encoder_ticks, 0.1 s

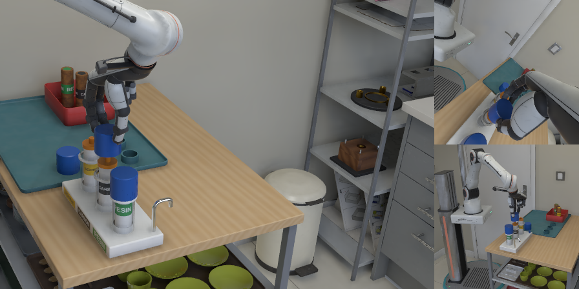R joints 42 25 90 -5 108 -166, 482 -254 233, 0 0 -100, 13 99 0, 49, tips 21 32 176, 34 103 178, 8 102 177, -14 60 80, -31 60 73. Torso joints 556. Base. Camera -385 -1318 915, 67 58 -46, 68 -73 8
2531,2332,3067,1992,3273,155,49,21,32,176,34,103,178,8,102,177,-14,60,80,-31,60,73,556,0,0,2048

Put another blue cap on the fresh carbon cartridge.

2530,2335,3068,1992,3271,159,35,24,66,167,32,84,174,8,86,172,-14,60,79,-31,60,73,555,0,0,2048
